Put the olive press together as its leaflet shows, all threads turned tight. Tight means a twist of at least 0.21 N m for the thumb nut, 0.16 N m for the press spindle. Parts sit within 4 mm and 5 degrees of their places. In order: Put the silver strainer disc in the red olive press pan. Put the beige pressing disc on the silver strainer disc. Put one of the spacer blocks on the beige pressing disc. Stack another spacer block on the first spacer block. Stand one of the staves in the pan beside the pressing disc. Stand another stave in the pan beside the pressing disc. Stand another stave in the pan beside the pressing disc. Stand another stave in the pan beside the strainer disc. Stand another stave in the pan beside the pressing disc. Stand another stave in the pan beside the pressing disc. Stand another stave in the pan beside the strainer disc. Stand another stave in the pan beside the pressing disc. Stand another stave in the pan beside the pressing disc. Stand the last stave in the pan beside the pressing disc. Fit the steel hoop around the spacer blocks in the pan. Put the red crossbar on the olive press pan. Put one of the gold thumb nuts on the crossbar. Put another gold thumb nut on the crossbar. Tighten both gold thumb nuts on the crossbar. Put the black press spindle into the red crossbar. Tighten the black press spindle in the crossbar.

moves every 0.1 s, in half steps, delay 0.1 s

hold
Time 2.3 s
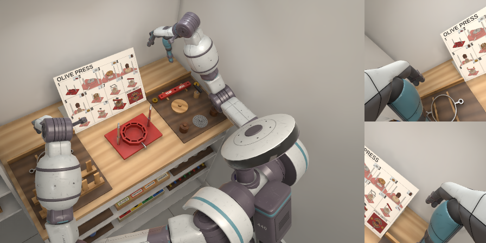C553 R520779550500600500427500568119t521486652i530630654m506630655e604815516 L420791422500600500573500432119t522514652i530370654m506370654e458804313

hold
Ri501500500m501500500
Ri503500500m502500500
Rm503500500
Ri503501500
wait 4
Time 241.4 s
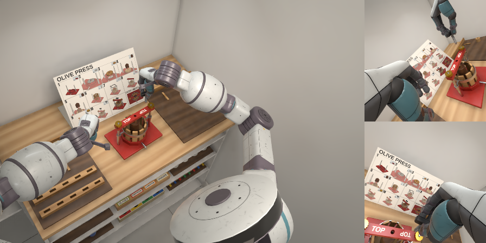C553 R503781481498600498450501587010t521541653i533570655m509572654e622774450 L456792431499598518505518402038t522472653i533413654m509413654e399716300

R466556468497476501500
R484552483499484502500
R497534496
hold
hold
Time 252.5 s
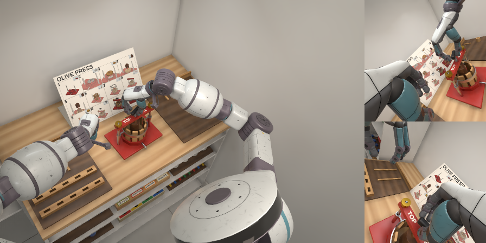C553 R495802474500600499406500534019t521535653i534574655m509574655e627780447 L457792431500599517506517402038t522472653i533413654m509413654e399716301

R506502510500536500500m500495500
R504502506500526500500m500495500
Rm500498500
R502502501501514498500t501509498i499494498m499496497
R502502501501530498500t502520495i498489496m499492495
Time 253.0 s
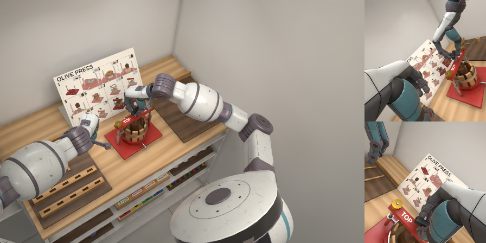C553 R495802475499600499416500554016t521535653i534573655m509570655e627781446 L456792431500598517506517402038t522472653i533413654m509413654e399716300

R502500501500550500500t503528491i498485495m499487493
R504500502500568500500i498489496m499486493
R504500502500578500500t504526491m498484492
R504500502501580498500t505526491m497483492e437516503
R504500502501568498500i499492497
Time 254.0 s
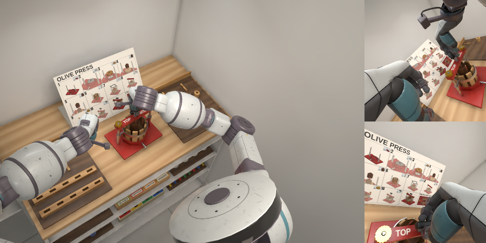C553 R495802476499600500484499599010t514538652i532563653m510575656e610787447 L456792431500599517506517402038t522472653i533413654m509413654e399716300

R506500501499502497500t513523493i499497498m497483492 Lt499502500i500497500m500498500
R506502501499488497500t506510498i500499499m499492497 Lt499505500i500494500m500494500
R506502501498468499500t499500500i501500500m500499500 Lt500509500i500491500m500491500
R508500502498456499500t500499500i500501500m500501500 Lt500511500i500489500m500489500
R507500503498454499500 Lt500512500i500489500m500489500
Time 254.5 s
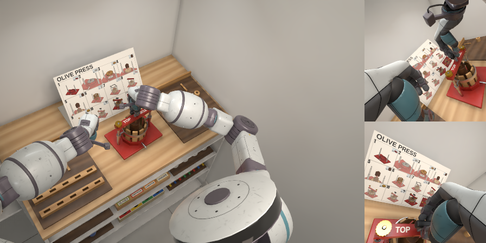C553 R496802476500600500466500594013t514537653i533566653m511576656e615785447 L456792431500598517506517402055t521479653i533404654m509404654e399716301

R504502502498458499500t499499500i499500500m500502500e542482500 Lt500512500i500489500m500489500
R503502499499464502500t499497500i499500499m500503500 Lt500512500i500489500m500489500
R501500498499472502500t501495500i500506500m500507500 Lt500512500i500489500m500489500
R501502498500480500500t504493500i501516500m499508499 Lt500512500i500489500m500489500
R500498500500488500500t506491501i500520500m499509499 Lt500511500i500489500m500489500
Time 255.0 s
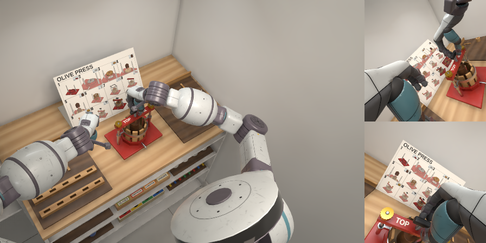C553 R497802476500600500441500581025t515533652i533574653m510582656e622782446 L457792431500599517506517402090t521497653i533387655m509387654e399716301

R500494500t506501501i501508501m499499499 Lt500511500i500489500m500488500
R500476500497498501500t504500501i500503501m500499500 Lt500511499i500489499m500488500
R501452498t502498500i501501501m500502500 Lt500509499i500491499m500490500
R513438500500512500500t501492500i500506500m500508500
R529442499500526500500t501489500i500510500m500510500 Li500498500
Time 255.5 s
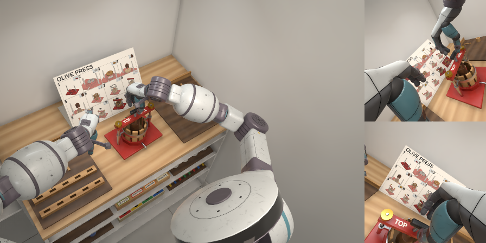C553 R497794476500600500442500581039t521527653i534587655m509587655e622779448 L457792431499598517506517402119t521513652i534371654m509371654e399716300

R546454497500536500500t500489500i500511500m500511500 Li500499500
R557462496500538500500t500489500i500512500m500511500
R564468500501538498500t500488500i500511500m500511500
R565472498499536497500t500488500i500511500m500511500e525482503
R561476498499534497500t500488500i500511500m500511500e523480502
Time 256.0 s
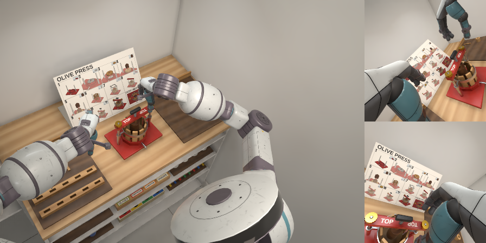C553 R512784475499600500471500596073t521510654i534604655m509604655e626776448 L457792431500598517506517402119t521513652i534370653m509370654e399716300

R555478497501532498500t500488500i500511500m500512500e524474505
R535486497501520498500t500488500i500511500m500512500e518478504
R516496499t500489500i500511500m500511500
R502500501498502499500t501489499i500510500m500511499
Rt501491498i500511499m499511499
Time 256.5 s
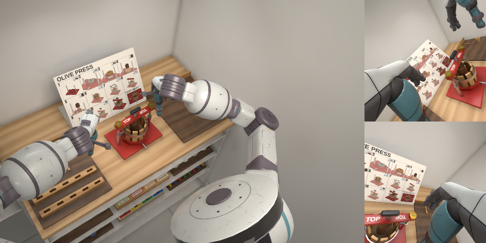C553 R520781475499600500486500599109t521492653i534622655m510621655e630772449 L457792431499598517506517402119t521513652i534370654m509370654e399716300

Ri500508499m499509500
Ri500504499
Ri500502500m500502500
hold
hold
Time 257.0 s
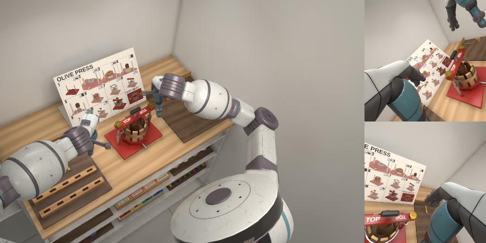C553 R520781475500600500486500599119t522486652i534630653m509630655e630772449 L457792431499598517506517402119t521513652i534370654m509370654e399716300

hold
hold
hold
hold
hold
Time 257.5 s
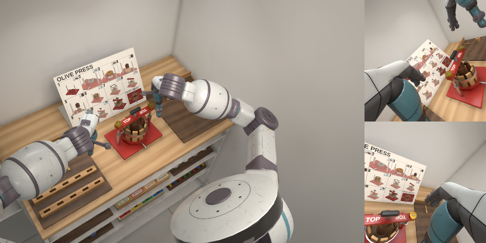C553 R520781475500600500486500599119t522486652i534630653m509630655e630772449 L457792431500599517506517402119t521513652i534370654m509370654e399716300

hold
hold
hold
hold
hold
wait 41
done
